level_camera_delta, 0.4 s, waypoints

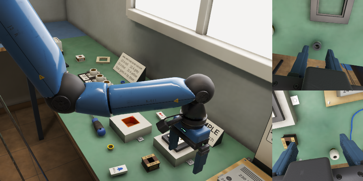R 164 514 517, 0 100 0, 53 0 -85, 94. L -524 581 1302, 0 100 0, 53 0 -85, 39. Base. Camera 635, 2 50 86, 100 -4 0

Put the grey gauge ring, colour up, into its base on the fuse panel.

R500500500 L499535501 B500500500
